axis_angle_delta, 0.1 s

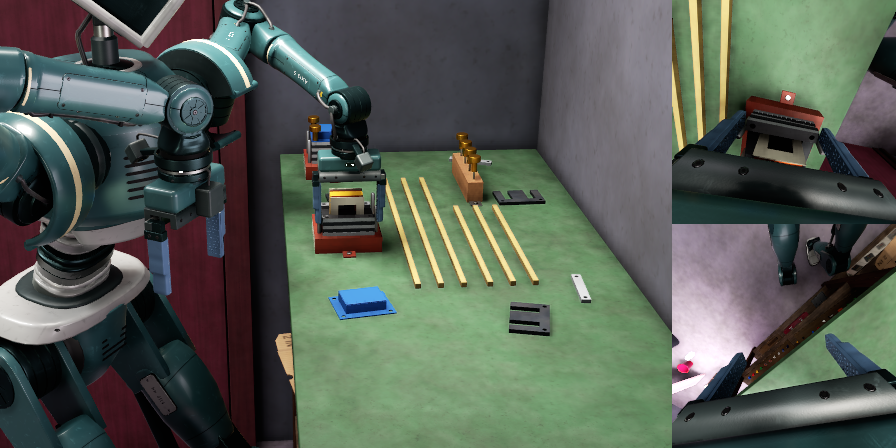R 291 -198 1051, 0 0 -100, 0 100 0, 110. L 215 430 871, 0 1 -100, -86 -50 0, 102. Base. Camera 986 -1203 1623, -40 83 -39, 90 44 0

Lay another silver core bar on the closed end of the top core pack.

right position: 0.0 0.0 0.0
left position: 0.0 0.0 0.0; gripper: 10.7
base: 0.0 0.0 0.0
